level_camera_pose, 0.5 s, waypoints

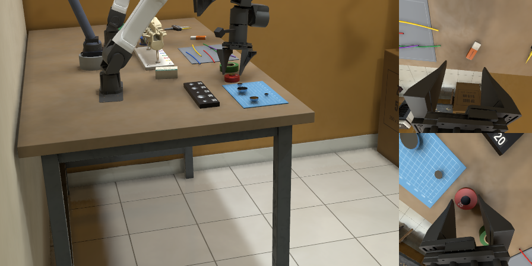R 83 518 1822, -8 97 -25, -94 2 35, 51. L -24 432 2383, 2 100 1, -15 -1 99, 75. Camera 548, -1 37 93, 100 3 0
R521630705492597475406502535051 L494608846502600501485499599075

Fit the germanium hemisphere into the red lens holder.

R519619703494598483406500535075
